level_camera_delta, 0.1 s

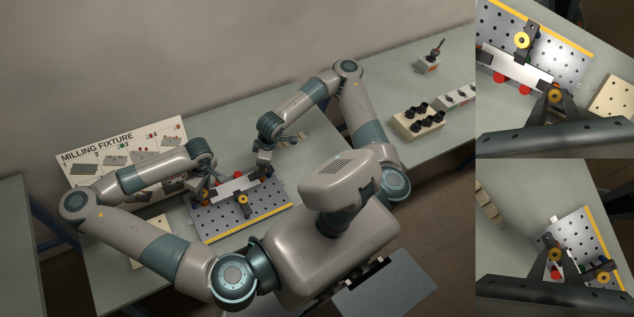R 131 1033 633, 0 100 0, -20 0 -98, 33. L -84 1033 527, 0 100 0, -48 0 -88, 33. Base. Camera 1136, 3 83 55, 100 -4 0

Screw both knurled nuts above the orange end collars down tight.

R500501500501573499467 L500501500500573500467 B500500500
